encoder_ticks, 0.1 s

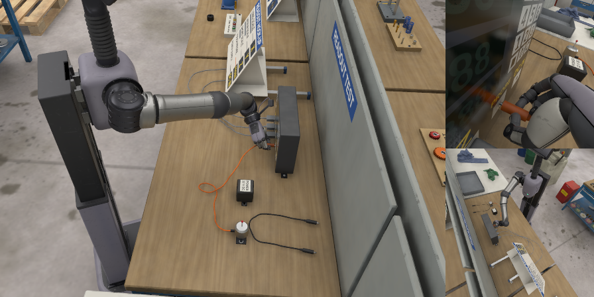R joints 79 -2 54 51 70 91 8, 571 -83 48, 50 -22 -84, -41 -91 0, 2, tips 14 28 90, 15 48 92, 5 38 53, -9 36 47. Torso joints 844. Base. Camera 49 -1067 1135, 22 67 -71, 95 -32 0
2946,2025,2663,2624,2846,3083,2138,2,14,28,90,15,48,92,5,38,53,-9,36,47,844,0,0,2048

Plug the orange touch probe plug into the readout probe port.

2940,2016,2652,2598,2827,3063,2129,0,17,46,80,19,29,79,5,38,52,-9,37,47,844,0,0,2048
